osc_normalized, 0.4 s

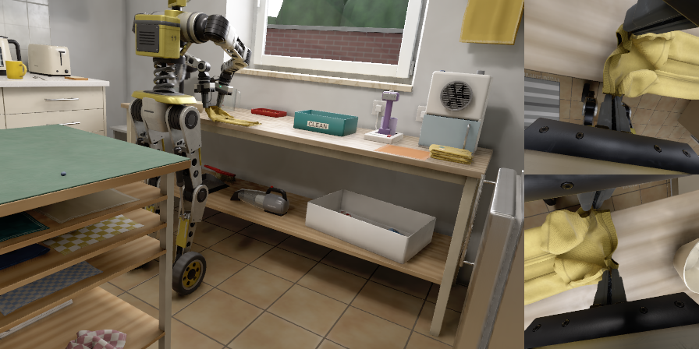R 489 95 855, -5 18 -98, 3 98 18, 3. L 376 98 855, -3 -15 -99, 1 -99 15, 3. Base. Camera -1304 -1325 1121, 82 50 -28, 54 -84 8

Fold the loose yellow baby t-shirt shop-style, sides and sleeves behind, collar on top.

[0.004, -0.274, 0.364, -0.043, 0.008, 0.002, 0.99, 0.002, -0.268, 0.366, -0.098, 0.002, -0.001, 1.00, 0.000, 0.000, 0.000]
